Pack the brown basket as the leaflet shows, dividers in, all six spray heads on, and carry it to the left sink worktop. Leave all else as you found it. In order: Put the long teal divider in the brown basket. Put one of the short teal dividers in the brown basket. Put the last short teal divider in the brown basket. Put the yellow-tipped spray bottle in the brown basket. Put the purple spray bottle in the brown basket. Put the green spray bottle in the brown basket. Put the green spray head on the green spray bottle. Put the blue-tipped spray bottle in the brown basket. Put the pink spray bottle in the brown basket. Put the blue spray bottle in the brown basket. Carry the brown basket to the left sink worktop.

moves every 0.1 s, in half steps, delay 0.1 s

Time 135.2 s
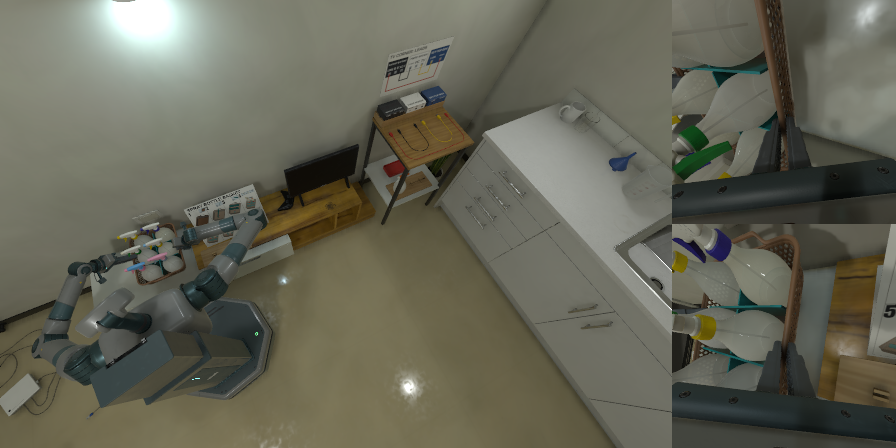C564 R281884395439579503574555538010e404827415 L222884381533579551426555462009e192843263

R501360494499494506500e504434521 L506358484502494496500
R501360494e502430521 L506360484504494495500
R501360494499494506500e501430519 L506360484504494495500
R501360494e499430517 L506360484504494495500
R501360494497494507500e497430514 L506358484502494496500
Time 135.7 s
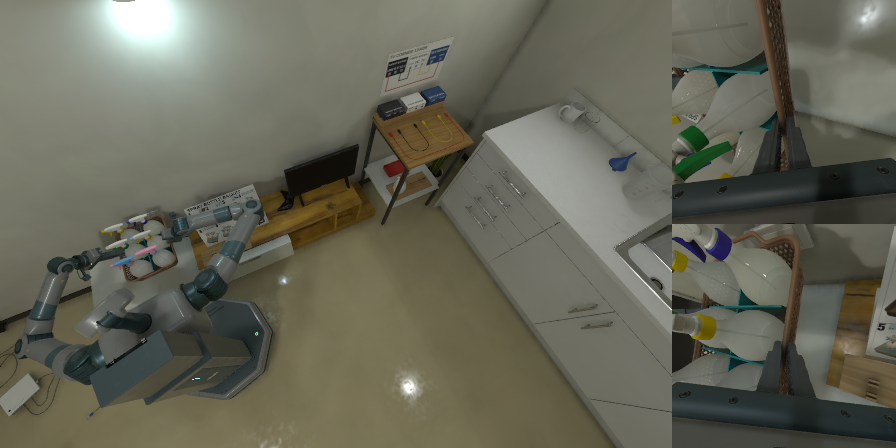C564 R281856395439579500572555541010e403812420 L223856378530579553427555459009e186831264

R501360494e496430512 L506358484502494496500
R501360494498496504500 L506358484504494495500
R501360494499496506500 L506358484504494495500
R501360494499494506500 L506358484504494495500
R501362494 L506358484504494495500
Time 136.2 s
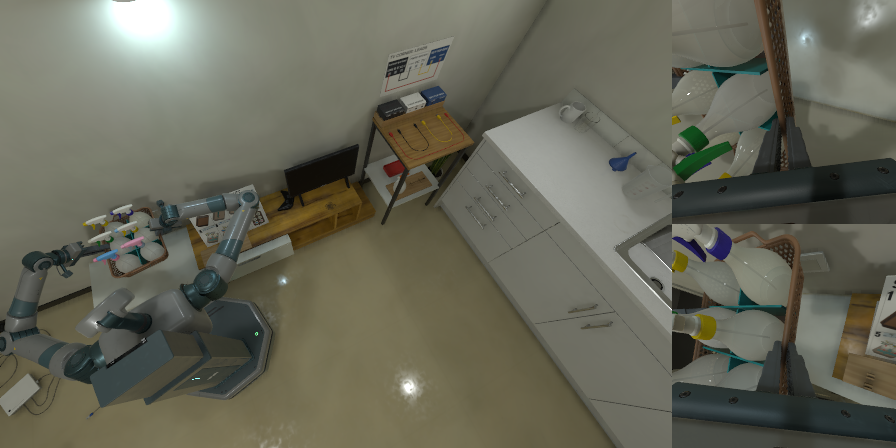C564 R281828394439579498570556544010e400797422 L224828374528579554429555456009e182816268

R503360493499496506500 L507358486502494496500
R503360493498496504500e485430503 L506360484502494496500
R503360493498494504500e487430502 L506360484502494496500
R501360494 L508360483504494495500
R503360493499496506500 L508360483505494497500
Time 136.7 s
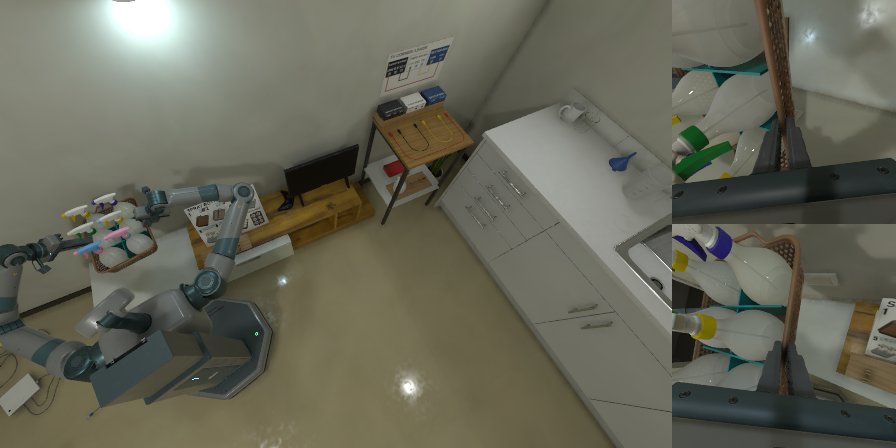C564 R282800393439579495569556547010e395781423 L226799371526580555431555453009e180799275

R503360493499496506500 L508360483505492497500
R503362493497496507500 L506360484
R501370494497496507500 L507368486505494497500
R501382494498496504500 L506382487505494497500
R501404494498496504500 L507404488
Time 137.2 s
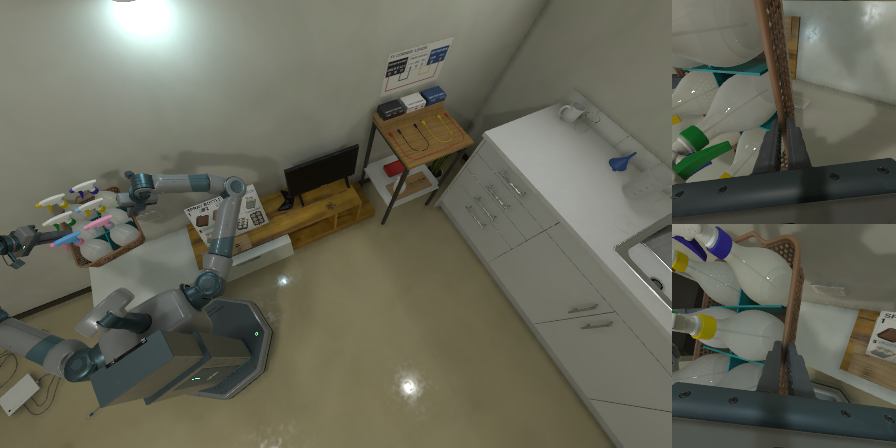C564 R282773392439579493566556550010e388767422 L227773368524579556433555450009e182780280

R501426494 L503426491502496496500e507454503
R501456494 L503454493e502472496
R501476497 Le499486491
hold
hold
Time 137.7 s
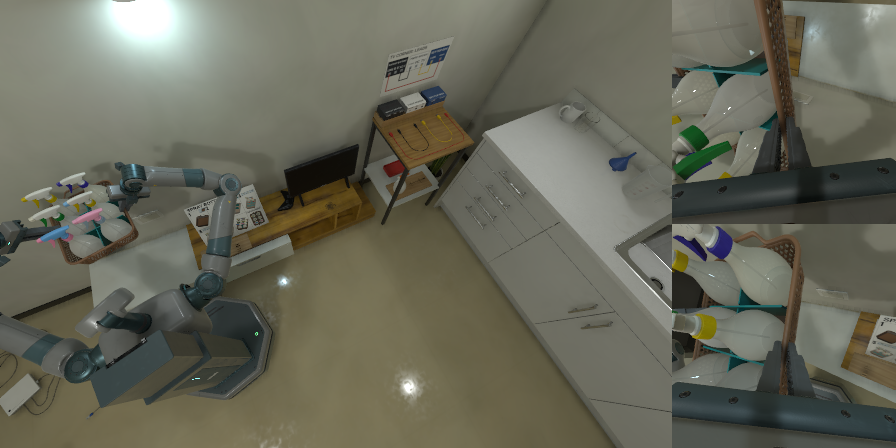C564 R282764392439579492566556551010e386762421 L227764367524579556434555449010e183773280

R501494497497500507500 L502494499505498497500
hold
L503494498506498494500
R502494496496502505500
hold
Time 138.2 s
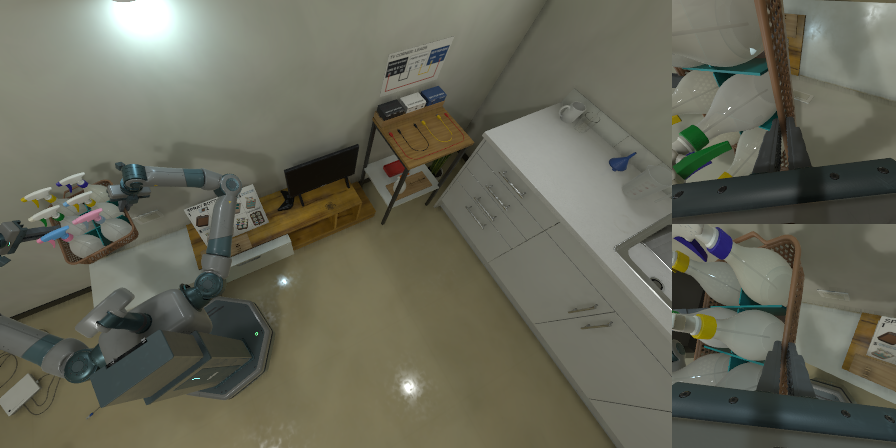C564 R282764392438578492565557551010e386762421 L227764367524579557434556450010e183773279

hold
R501494497496500505500 L502494499
hold
L502494499504498495500
hold
